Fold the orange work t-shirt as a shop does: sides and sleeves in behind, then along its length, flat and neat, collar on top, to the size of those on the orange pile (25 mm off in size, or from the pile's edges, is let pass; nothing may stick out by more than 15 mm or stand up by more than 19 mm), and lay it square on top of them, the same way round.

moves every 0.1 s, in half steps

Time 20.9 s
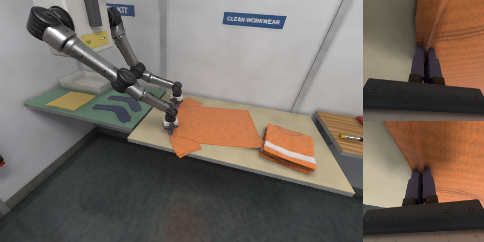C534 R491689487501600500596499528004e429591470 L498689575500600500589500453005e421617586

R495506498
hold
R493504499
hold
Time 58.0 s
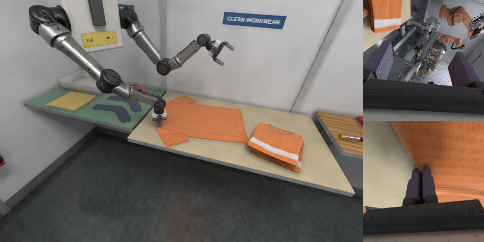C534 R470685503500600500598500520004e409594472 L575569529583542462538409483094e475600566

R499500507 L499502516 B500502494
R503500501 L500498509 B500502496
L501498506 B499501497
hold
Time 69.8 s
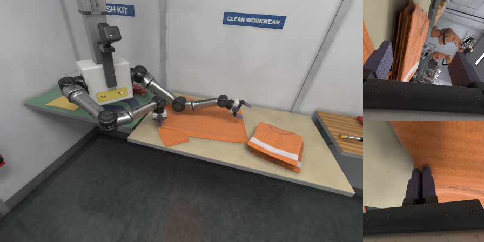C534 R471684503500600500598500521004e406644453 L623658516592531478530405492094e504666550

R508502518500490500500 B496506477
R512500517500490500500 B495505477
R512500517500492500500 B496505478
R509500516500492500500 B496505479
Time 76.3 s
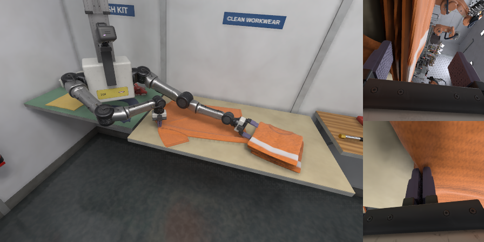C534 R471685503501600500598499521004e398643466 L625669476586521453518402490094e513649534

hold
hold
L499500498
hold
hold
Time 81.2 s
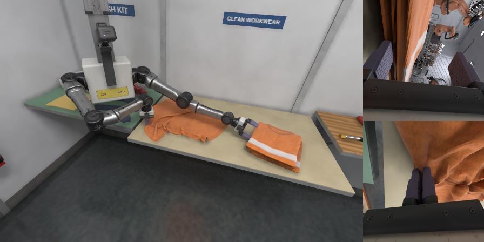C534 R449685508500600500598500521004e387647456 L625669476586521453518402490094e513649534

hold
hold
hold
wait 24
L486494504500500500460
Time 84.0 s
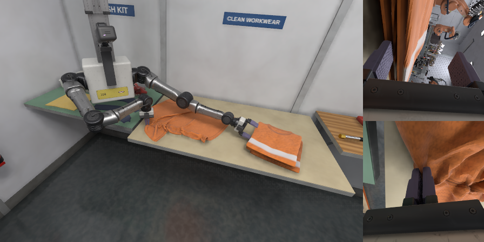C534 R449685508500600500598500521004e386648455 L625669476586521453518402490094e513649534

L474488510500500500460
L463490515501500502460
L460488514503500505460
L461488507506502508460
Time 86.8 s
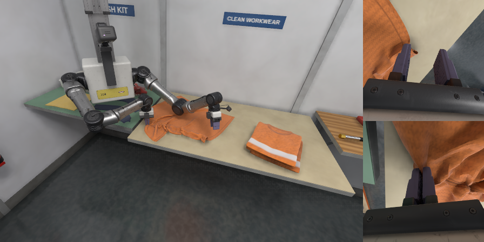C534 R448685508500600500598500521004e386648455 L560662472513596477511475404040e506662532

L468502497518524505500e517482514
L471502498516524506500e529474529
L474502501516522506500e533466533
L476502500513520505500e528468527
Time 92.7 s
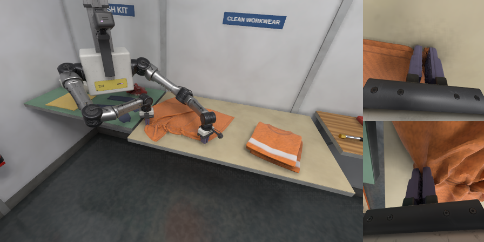C534 R449685508500600500598500521004e384639457 L547688469500600500424500436005e512645543

L498506501498500501495
L498504501500500500500
hold
L498506501
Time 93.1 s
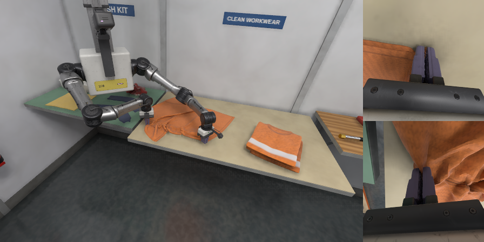C534 R449685508500600500598500521004e384639457 L547688469500600500423500436004e512645543

L498506501500500500490
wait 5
L498504501
hold
hold
L499496498498498501500
R496498500 L501486497497496499500
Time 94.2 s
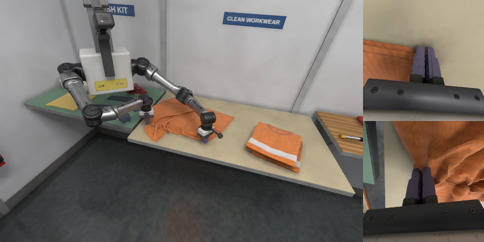C534 R449685508500600500598500521004e384639457 L547688469500600500423500436003e512645543

R494496501 L502478495497494497500
R494496501500502500500 L504472494496494495500
R494496501 L507474492496494495500
R494496501 L511480491496494495500
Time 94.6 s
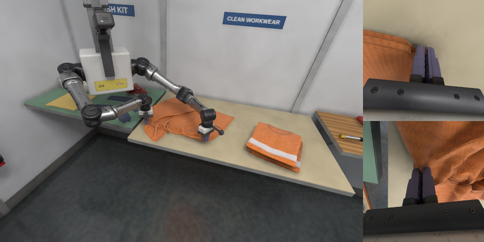C534 R447684508500600500598499520004e384639456 L548683467503600497426500432003e513644543

R494496501 L515488489493492494500
R493496499 L518494487492490493500
R493496499500502500500 L523496487494490492500
R492494502 L524496485494490492500
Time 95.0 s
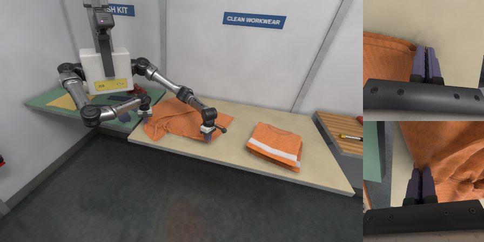C534 R446683508500600500598500520004e383639456 L552681465508599492431500427003e513642542

R492494502 L524498485494488492500
R492494502500502500500 L524498485494488492500
R492496502 L525496487493488490500
R491498500499502503500 L526496486491488491500
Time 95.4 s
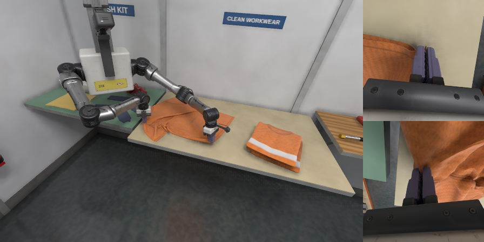C534 R444682509501600500598499518004e382639455 L557680461516598489438501422003e512641539

R491500500 L526498486491488491500
R491502500500502500500 L526496484491488491500
R489504501 L526496486493488490500
R489504501500502500500 L527500487494488492500
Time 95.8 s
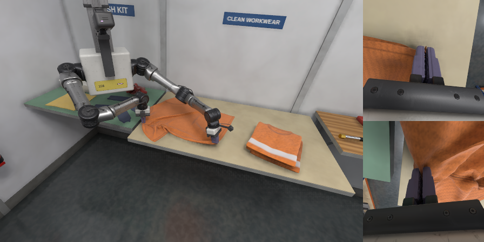C534 R442682509500600500599500517004e381639454 L563679458524596485445500416003e511640536

R492504502500504500500 L528504489494488492500
R491506500 L532506492495488489500
R491504500500502500500 L530506493495488489500
R491504500 L528506494496490491500
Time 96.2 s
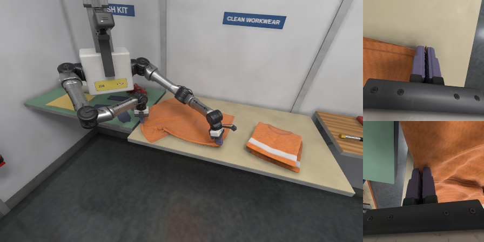C534 R440683509500600500599500515004e379640454 L569681456531593483453500412003e510639533

R492504502500502500500 L526504495496492491500
R494502501 L524504495496492491500
R494502501500502500500 L522504496497492493500
R494502501 L522504494496492495500
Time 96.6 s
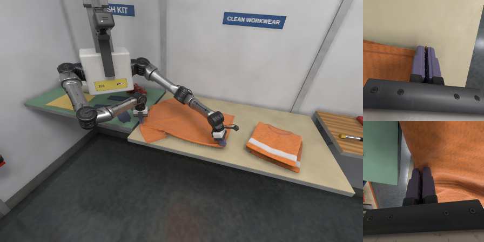C534 R438684509500600500599500514004e378641453 L575682456538591483458500409003e509637529

R496502500 L520502495496492495500
R496502500 L515502495497494495500
R497502499500502500500 L508502498
L502500499499498498500
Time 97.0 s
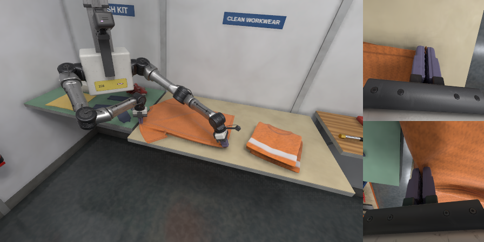C534 R437684509500600500599500513004e378641453 L578682455541589483462500408003e508635526

hold
L503500501
hold
hold
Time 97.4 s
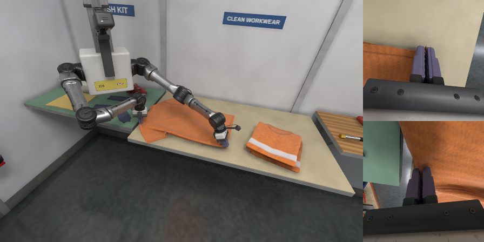C534 R437684509500600500599500513004e378641453 L578682455542589483462500407003e508635526

hold
hold
hold
L502500499
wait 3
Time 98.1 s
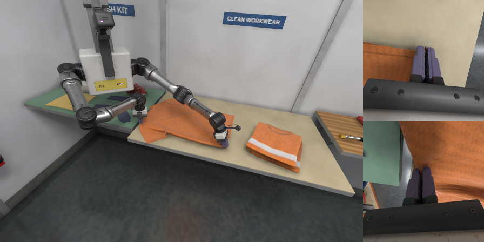C534 R437684509500600500599500513004e378641453 L578682455542589483462500407003e508635526

R498512501500500500528
R498522501
R500516500
hold
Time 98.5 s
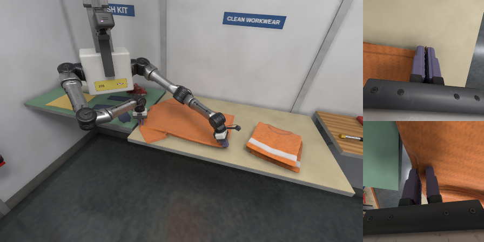C534 R437687509500600500599500513016e377643453 L578682455542589483462500407003e508635526

R500500500
R500496500
R500480500500502500500
R500460500500506500500
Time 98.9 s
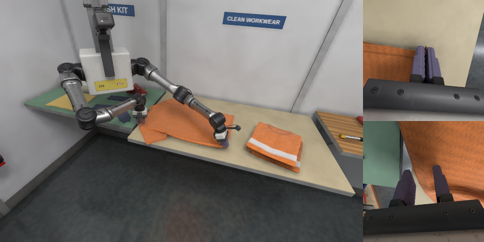C534 R437684509500600500599500511032e377642453 L578682455542589483462500407003e508635526

R500448500501510502500
R501448497501510502500
R507466490500516500500
R509490485500522500500
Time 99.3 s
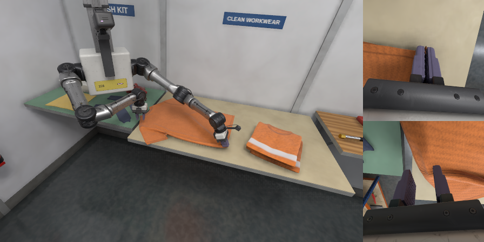C534 R438675508500600500600500501032e379638452 L578682455542589483462500407003e508635526

R509500481500526500500
R510502478500528500500
R512500477500528500500
R513500476500530500500
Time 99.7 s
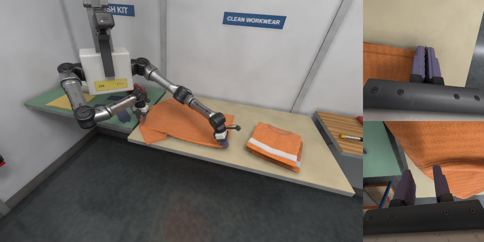C534 R440675503500600500598500479032e378639452 L578682455542589483462500407003e508635526

R512502474500532500500
R512502474500534500500
R514500474500534500500
R513500472500534500500
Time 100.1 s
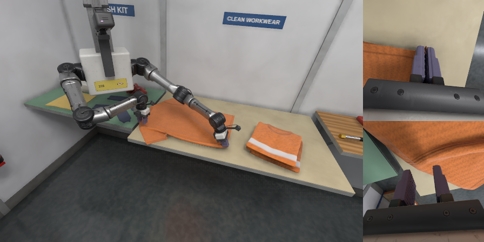C534 R443676497500600501589501455032e376640451 L578682455542589483462500407003e508635526

R515502471498536501500
R515500471498536501500
R515500471499536498500
R515502471499538498500
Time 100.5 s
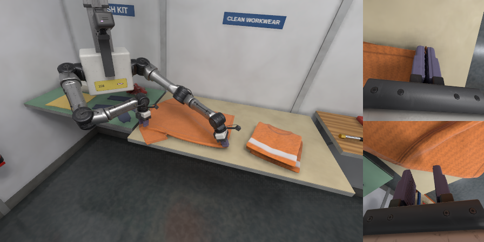C534 R447676491500600500573500432032e376640451 L578682455542589483462500407003e508635526

R513502472500538500500
R515500471500538500500
R514500469500538500500
R513500472500536500500
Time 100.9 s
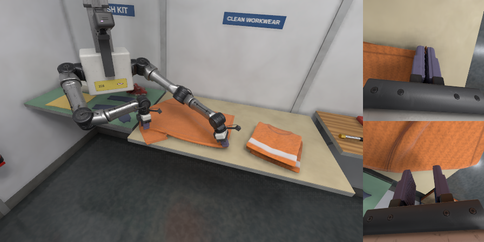C534 R450676484500600500551500414032e376641452 L578682455542589483462500407003e508635526

R513502472500536500500
R514502474500534500500
R514500474500534500500
R514500474500534500500
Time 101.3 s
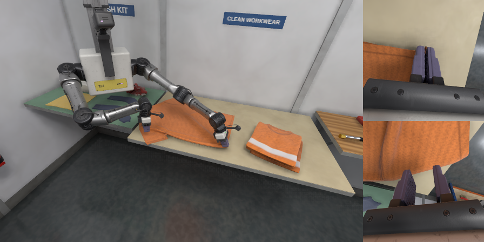C534 R453676478499600501526501403032e376642452 L578682455542589483462500407003e508635526

R512500474497532499500
R512500474497530499500
R512500477500530500500
R511502480500528500500
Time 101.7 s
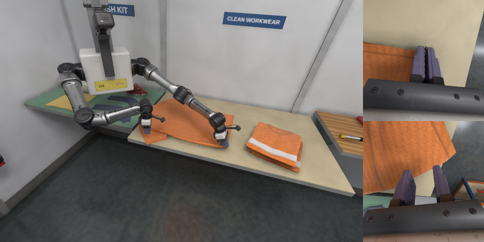C534 R456676473500600500503500400032e377642453 L578682455542589483462500407003e508635526

R511502480500526500500
R511500480500524500500
R510500482500522500500
R508500483500522500500
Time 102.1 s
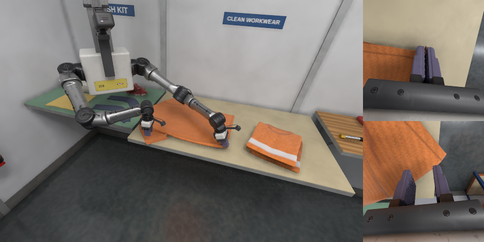C534 R457676469499600500487500401032e378642454 L578682455542589483462500407003e508635526

R507500486500520500500
R506500489499516498500
R504500494
R501500497500502500500
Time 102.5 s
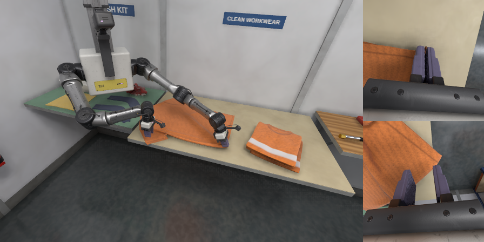C534 R459677467500600500475500403032e379642454 L578682455542589483462500407003e508635526

hold
hold
R502508499
R501516497
R499522498
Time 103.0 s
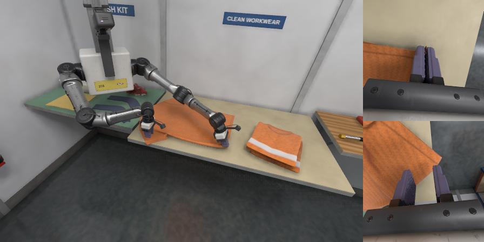C534 R459678467500600500475500403032e379643455 L578682455542589483462500407003e508635526

R499524498
R499526498
R501528497
R501528497
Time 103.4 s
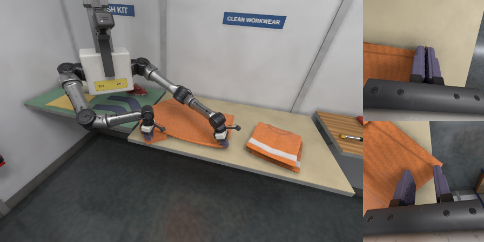C534 R459684466500600500475500403032e378646456 L578682455542589483462500407003e508635526

R499526498
R499522498
R499518498e498500501
R500510500
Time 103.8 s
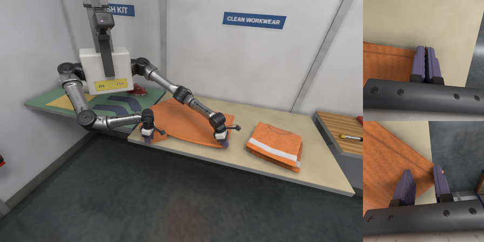C534 R459689466500600500475500403032e378647456 L578682455542589483462500407003e508635526

hold
hold
hold
R500504500500502500490
R500504500500502500490
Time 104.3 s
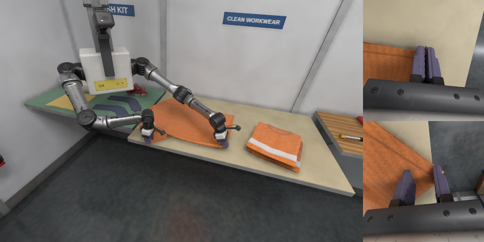C534 R459689466500600500475500403032e378647456 L578682455542589483462500407003e508635526

R500504500500500500490
R500504500500500500490
R498504501500500500490
R498504501500500500492
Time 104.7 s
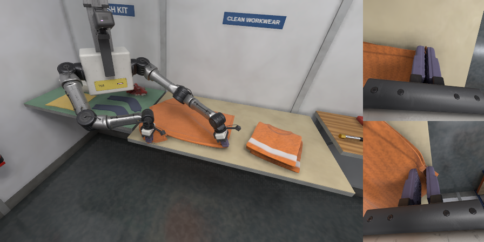C534 R459689466500600500475500403012e378647456 L578682455542589483462500407003e508635526

R498504501500500500494
hold
R498506501
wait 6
R498504501
hold
hold
R500506500
hold
hold
R498504501
hold
hold
hold
hold
hold
R498506501
hold
hold
R498504501
hold
hold
hold
R498506501
hold
hold
R498504501
hold
hold
hold
R498506501
hold
hold
R498504501
hold
hold
hold
R498506501
hold
hold
R498504501
hold
hold
hold
hold
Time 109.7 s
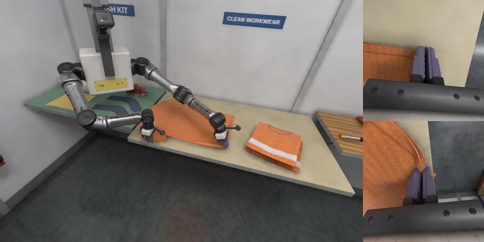C534 R459689466501600500475500403004e377647456 L578682455542589483462500407003e508635526

R497496499499502503500
R495488498
R494478496500504500500
R492474493500506500500
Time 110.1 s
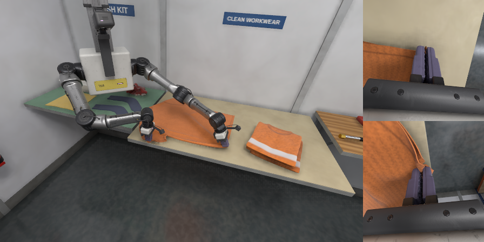C534 R458686465500600500472500404004e377646456 L578682455542589483462500407003e508635526

R486480484500508500500
R477492480500508500500
R471498476501508502500
R470498474501508502500
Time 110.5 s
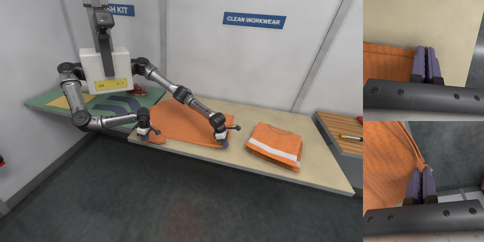C534 R453684461499600500467500406004e373646453 L578682455542589483462500407003e508635526

R473496475500508500500
R475496474500508500500
R476498476500508500500
R477500478500508500500
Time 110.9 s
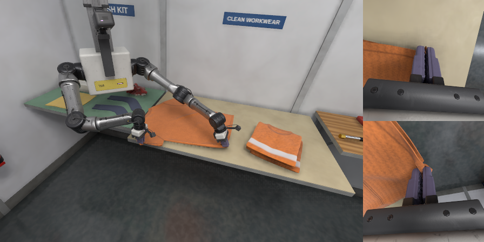C534 R447683455499600500461500408004e367646449 L578682455542589483462500407003e508635526

R481500482500506500500
R484498485500504500500
R492498493
R497500497
